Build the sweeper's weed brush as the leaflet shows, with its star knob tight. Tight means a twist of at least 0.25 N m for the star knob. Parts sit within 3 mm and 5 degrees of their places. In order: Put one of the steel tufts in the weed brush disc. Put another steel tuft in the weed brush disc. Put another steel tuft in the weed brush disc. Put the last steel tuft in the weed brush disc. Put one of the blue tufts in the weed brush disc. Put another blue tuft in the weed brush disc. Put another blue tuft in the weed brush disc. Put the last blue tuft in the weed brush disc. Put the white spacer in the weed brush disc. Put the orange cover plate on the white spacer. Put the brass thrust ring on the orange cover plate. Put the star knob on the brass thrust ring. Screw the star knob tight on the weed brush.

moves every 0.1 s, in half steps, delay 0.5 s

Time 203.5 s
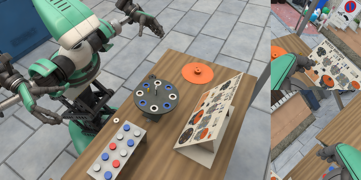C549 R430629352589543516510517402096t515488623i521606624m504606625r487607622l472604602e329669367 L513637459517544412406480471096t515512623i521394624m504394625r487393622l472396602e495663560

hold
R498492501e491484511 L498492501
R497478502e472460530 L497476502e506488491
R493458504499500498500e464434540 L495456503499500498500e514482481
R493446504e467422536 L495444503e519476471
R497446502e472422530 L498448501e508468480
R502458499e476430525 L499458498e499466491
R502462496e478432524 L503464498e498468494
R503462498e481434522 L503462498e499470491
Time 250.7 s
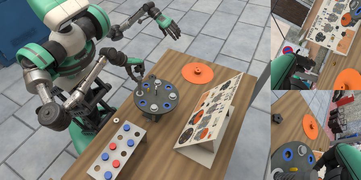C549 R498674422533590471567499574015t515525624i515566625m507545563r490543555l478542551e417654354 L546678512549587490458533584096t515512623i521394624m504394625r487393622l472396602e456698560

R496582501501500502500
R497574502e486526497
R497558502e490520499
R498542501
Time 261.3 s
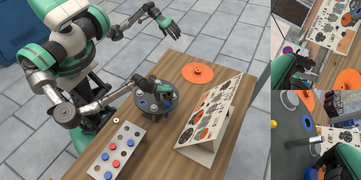C549 R531700400531588463578499563018t514524624i515569626m507544564r490542558l478541552e425663361 L546678512549587490458533584096t515512623i521394624m504394625r487393622l472396602e456698560

R499476498i500499500m500500502r500500502
R497452495500502500500m500500502r500500502l500500502
R477444477500504500500l500500502
R455456453498508501500r500499501
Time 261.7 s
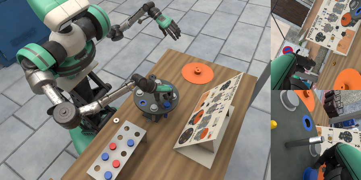C549 R531700400531588463578499563025t514519624i515574625m506544568r490542560l478541554e425663361 L546678512549587490458533584096t515512623i521394624m504394625r487393622l472396602e456698560

R435478430498512501500r500499501l500500501e434486455
R427496421498514501500e421490454
R422510418498514501500r500499501e413496455
R423512419498514501500e410500461
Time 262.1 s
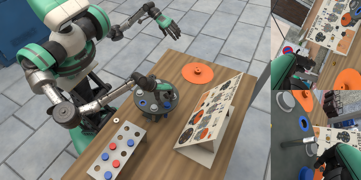C549 R531696400531588463578499563024t515520624i515575626m506544573r490542564l479539558e425662361 L546678512549587490458533584096t515512623i521394624m504394625r487393622l472396602e456698560

R423512419498514501500e407498468
R423508419498514501500
R422510418498514501500
R423510419500514500500
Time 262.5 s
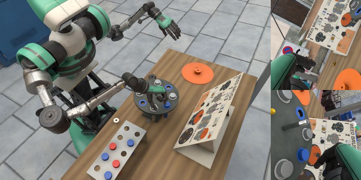C549 R521690390529587461581499558024t515520624i515575626m506544574r490541565l479539559e413659353 L546678512549587490458533584096t515512623i521394624m504394625r487393622l472396602e456698560

R427514421500514500500
R433522427498514501500
R451538448498510501500
R472554473
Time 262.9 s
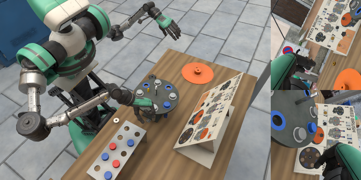C549 R504692371524587457587500549024t515520624i515575626m506544574r490540566l479539559e395658346 L546678512549587490458533584096t515512623i521394624m504394625r487393622l472396602e456698560

R490558492
R499550498
R500530500
hold
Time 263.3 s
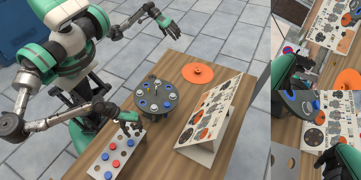C549 R489695355520586454591500541024t515520624i515575626m506544574r490540566l479539559e377657345 L546678512549587490458533584096t515512623i521394624m504394625r487393622l472396602e456698560

hold
R500502500
Ri501499500
Rt500504501i501494500
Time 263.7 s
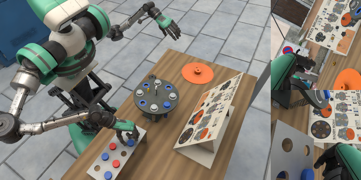C549 R485705352519586453592501539024t515520624i515575626m506544574r490540566l479539559e372658345 L546678512549587490458533584096t515512623i521394624m504394625r487393622l472396602e456698560

hold
Rt500504500i500494500
Rt500506500i500493500
Ri500493500
Rt500505500i501492500
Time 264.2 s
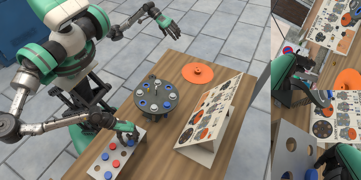C549 R485707352519586453592500539024t515520624i514575626m506544574r490540566l479539559e372659345 L546678512549587490458533584096t515512623i521394624m504394625r487393622l472396602e456698560

Rt501503499i501494499
Rt501508498i502489497m500500498r500500499l500500499
Rt502514496i503484495m500500497r500500497l501500497
Rt501515496i503483495m500500497
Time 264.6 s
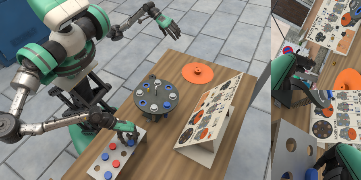C549 R485707352520586453592500539018t515524625i514570626m506544574r490540566l479539559e372659345 L546678512549587490458533584096t515512623i521394624m504394625r487393622l472396602e456698560

R499490498t501516496m500500497r500500497l501501497
R499466498m500500497r500500497
R502432499t501513497i502486497m500500497r500500497l500500498
R500406500t501509498i501491498m500500497r500500497l500500498e504470495
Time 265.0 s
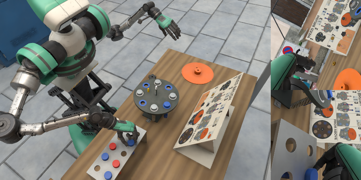C549 R485706352520586453592500539014t515526625i515568626m506544573r490540565l479539559e372659345 L546678512549587490458533584096t515512623i521394624m504394625r487393622l472396602e456698560

R500390500t501508498i501492498m500500497r500500497l500500498e507468496
R500386500m500500497r499501498l500501498e511468495
R503384501m500501498
R505388504r500502499l500501500
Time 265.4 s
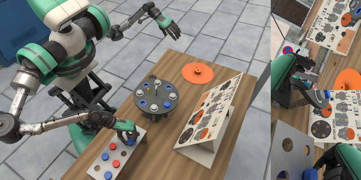C549 R485703352519586453592500539014t515527625i515567626m507544569r490540561l479540555e372658345 L546678512549587490458533584096t515512623i521394624m504394625r487393622l472396602e456698560

R516398521500498500500t501510498i501490498l500501499
R535424549498492501500t501512497i501488497m500500499r500501499
R551454574498488501500t501513497i501487497r499501499
R560478587500484500500t501515496i502486496m500500499
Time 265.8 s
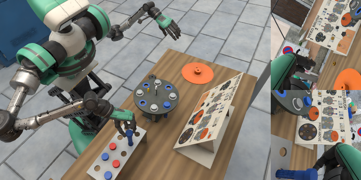C549 R485681352519586453592500539014t515526624i515567626m507544565r490541558l479540553e373652344 L546678512549587490458533584096t515512623i521394624m504394625r487393622l472396602e456698560

R562492591502484499500t501513497i502487497r500501499e580494512
R563498592502484499500t500509498i501492498e584492519
R562498593499484498500t500508498e582492523
R562500593499482498500m500500501r500500501
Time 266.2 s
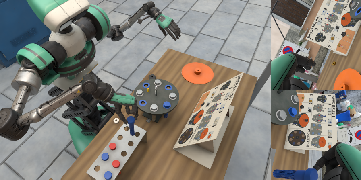C549 R490663358521586454591501542014t515526624i515567626m507545564r490542557l478541552e381648344 L546678512549587490458533584096t515512623i521394624m504394625r487393622l472396602e456699560

R563498592499482498500l500500501
R563498592502482499500t501508498
R563496592502484499500t501509498
R562498593502484499500t501510498i502490498e575490549
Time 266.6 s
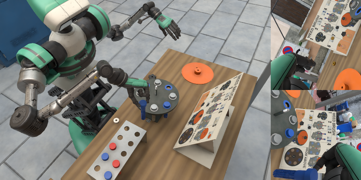C549 R502661376525587457586501552014t515526624i515567626m507545563r490543556l478541551e398647346 L546678512549587490458533584096t515512623i521394624m504394625r487393622l472396602e456698560

R560498595499484498500t501512497i502488497m500500499r500500499l501500499e570488552
R558498596499482498500t501513497i502487497e566490557
R556498595501482497500t501515496i502485496e564492561
R551498596502484499500t501516496i502484496
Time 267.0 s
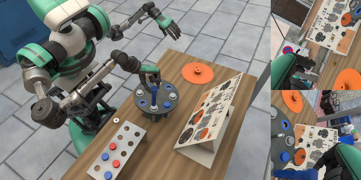C549 R515661395530587460579500562015t515526624i515567626m507545564r490543557l478541552e415646353 L546678512549587490458533584096t515512623i521394624m504394625r487393622l472396602e456698560

R542502582502486499500r500500499
R532504563501490497500
R520504537499494498500
R507502517t501511498i502489497m500501499l500501500
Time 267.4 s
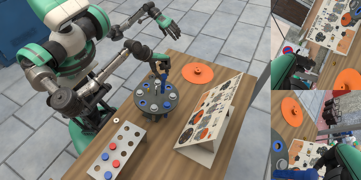C549 R528661414535586464571501570014t515526624i515567626m507545563r490543557l479541551e430644363 L546678512549587490458533584096t515512623i521394624m504394625r487393622l472396602e456698560

Rt501507499i501492498
Rm500500501r500500501l500500501
R499500498502500499500t501509498m500499502
Ri501493498
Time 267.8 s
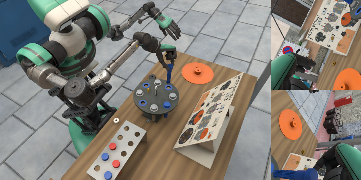C549 R535662429538587467566500576014t515527624i515567626m507545563r490543556l479541551e440643375 L546679512549587490458533584096t515512623i521394624m504394625r487393622l472396602e456698560

hold
R500502500
R499520498
R501540497
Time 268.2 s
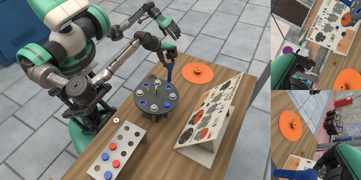C549 R536662431538586467565500576015t515526625i515567626m507545563r490543557l478542552e441643377 L546678512549587490458533584096t515512623i521394624m504394625r487393622l472396602e456698560

R501552497
R502550499
R498556501
R498562501e493524493
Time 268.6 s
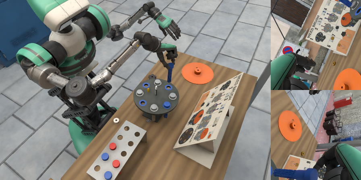C549 R536662431539586468565500576015t515526625i515567625m507544564r490543557l478542552e441644376 L546678512549587490458533584096t515512623i521394624m504394625r487393622l472396602e456698560

R498574501
R498582501
R498586501500498500500
R499578503
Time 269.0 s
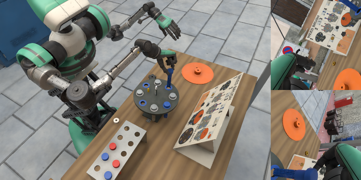C549 R537672430538586468565500576015t515526625i515567625m507544564r490543557l478542552e440648375 L546678512549587490458533584096t515512623i521394624m504394625r487393622l472396602e456698560

R498564501t499508498m500500501r500500501l501499501
R498546501
R498524501
hold
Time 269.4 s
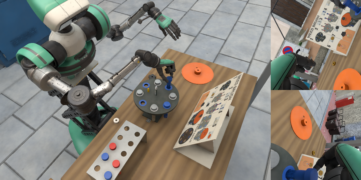C549 R536688430538586467565500576015t515526624i515567625m507544564r490543557l478542552e439654374 L546678512549587490458533584096t515512623i521394624m504394625r487393622l472396602e456698560

Rt502508498i501491498
hold
hold
Rt501504499i500496499
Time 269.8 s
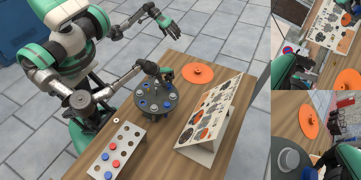C549 R536700430539586468564500577014t514526624i515568626m507544565r490543558l479541553e438661375 L546678512549587490458533584096t515512623i521394624m504394625r487393622l472396602e456698560

Rt499500500i500501500
Rt500499500
Rt500499500i500501500
R500500500t500498500i500502500
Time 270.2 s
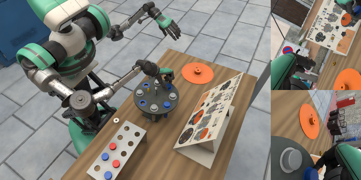C549 R536700431539586468564500577015t514526624i515568625m507544565r490543558l479541553e438662375 L546678512549587490458533584096t515512623i521394624m504394625r487393622l472396602e456698560

Rt500497500i500503500
Rt501495500i500505500m500499503r500499502l500499502
Rt502496500m500499506r500498503l500498503
Rm500500506r500499503
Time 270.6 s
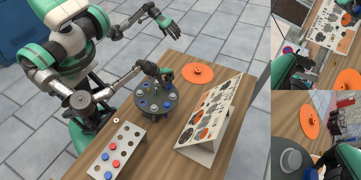C549 R536700431539586468564500577017t513525624i514569626m507544565r490543558l479541553e438662375 L546678512549587490458533584096t515512623i521394624m504394625r487393622l472396602e456698560

Rm500500505l501499503
R499484498r500500502
R499458498m499500502
R498426497500502500500r500500502l500500502e506460494
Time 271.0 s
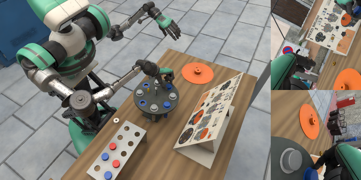C549 R536700431539586468564500577023t513521624i514573626m507544567r490542559l479540554e438662375 L546678512549587490458533584096t515512623i521394624m504394625r487393622l472396602e456698560

R493402493m500500501r500500502e503448491
R477402472500506500500i500499500
R454428444501510502500r500500502l500501501
R434462419501514502500r500499501
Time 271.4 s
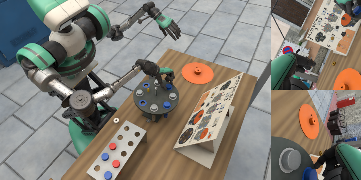C549 R536700431539586468564500577024t515520624i514575626m507543573r490541562l479538557e438662375 L546678512549587490458533584096t515512623i521394624m504394625r487393622l472396602e456698560

R425484408501516502500r500499501
R421496406501518502500
R422502408501518502500e413500437
R422506408501518502500
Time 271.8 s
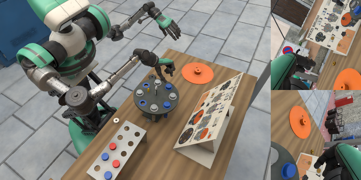C549 R533681427538586467566500575024t515519624i515575626m506543574r490541565l479538559e438653372 L546678512549587490458533584096t515512623i521394624m504394625r487393622l472396602e456698560

R422510408501518504500
R421514406501518504500
R424516406501518502500
R422522408501516502500
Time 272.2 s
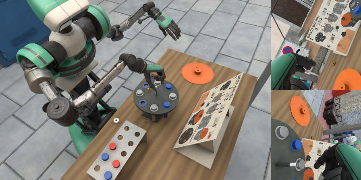C549 R518677409534587464574499567024t515519624i515574626m506543574r490540566l479539560e424653359 L546678512549587490458533584096t515512623i521394624m504394625r487393622l472396602e456698560

R422524408502516503500
R423524409502518503500
R425526408502518503500e391486495
R426526410503518501500
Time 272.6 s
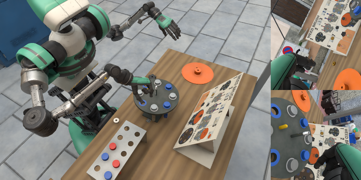C549 R503679391529587460581499558024t515519624i515574626m506543574r490540566l479539560e406653349 L546678512549587490458533584096t515512623i521394624m504394625r487393622l472396602e456698560

R426524410503518501500
R424526411501516502500
R423526409502516503500
R426526410502518503500
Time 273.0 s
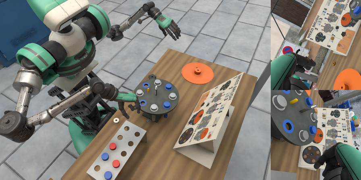C549 R488684373523588458588499548024t515519624i515574626m506543574r490540566l479539560e384654344 L546678512549587490458533584096t515512623i521394624m504394625r487393622l472396602e456698560

R427528411501518502500
R440540427501514502500
R459556453
R480564477501504502500
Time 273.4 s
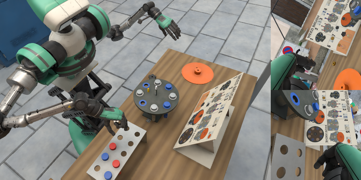C549 R474688357519588457592499539024t515519624i515574626m506543574r490540566l479539560e362650346 L546678512549587490458533584096t515512623i521394624m504394625r487393622l472396602e456698560

R493560493500502500500
R499542498
R501520502
hold
